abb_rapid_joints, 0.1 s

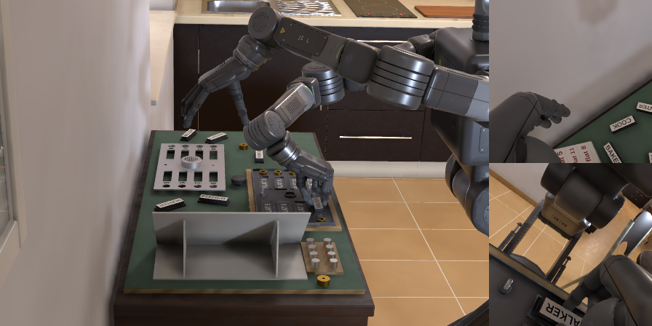R joints 80 -6 -91 56 119 -106 -113, 369 62 42, -14 -5 -99, -99 0 14, 7, tips 15 30 124, 16 59 126, 7 45 63, -10 43 55, -22 42 51. L joints 115 35 -99 84 79 -72 52, 604 171 271, 0 0 -100, -100 0 0, 96, tips 15 12 123, 21 -106 124, 4 -106 125, -13 -107 122, -28 -104 102. Torso joints 282. Base. Camera 607 1761 804, -4 -93 -37, -100 3 3
T_ROB_R: MoveAbsJ [80.2,-5.7,-91.0,55.8,118.7,-106.2,-113.3], vmax, fine, tool0;
T_ROB_R: g_MoveTo 6.8;
T_ROB_R: Set_thumb [15.2,30.4,124.2];
T_ROB_R: Set_index [15.6,59.3,126.0];
T_ROB_R: Set_middle [6.5,45.1,63.0];
T_ROB_R: Set_ring [-10.0,43.4,55.4];
T_ROB_R: Set_little [-21.8,41.7,50.6];
T_ROB_L: MoveAbsJ [114.6,35.4,-98.7,84.4,78.8,-71.7,51.9], vmax, fine, tool0;
T_ROB_L: g_MoveTo 96.0;
T_ROB_L: Set_thumb [15.1,12.0,123.1];
T_ROB_L: Set_index [21.1,-105.6,124.2];
T_ROB_L: Set_middle [4.0,-106.2,125.3];
T_ROB_L: Set_ring [-12.5,-106.9,121.5];
T_ROB_L: Set_little [-28.1,-104.4,102.2];
Set_torso [281.6];
Set_base [0.0,0.0,0.0];

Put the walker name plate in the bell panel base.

T_ROB_R: MoveAbsJ [80.4,-4.0,-90.8,59.5,117.1,-103.3,-112.7], vmax, fine, tool0;
T_ROB_R: g_MoveTo 0.0;
T_ROB_R: Set_thumb [16.2,42.5,120.7];
T_ROB_R: Set_index [17.2,46.8,121.8];
T_ROB_R: Set_middle [6.5,45.2,62.9];
T_ROB_R: Set_ring [-10.1,43.7,55.2];
T_ROB_R: Set_little [-21.1,40.9,51.3];
T_ROB_L: MoveAbsJ [114.6,35.3,-98.7,84.3,78.8,-71.7,51.8], vmax, fine, tool0;
Set_base [-0.2,-0.2,0.0];
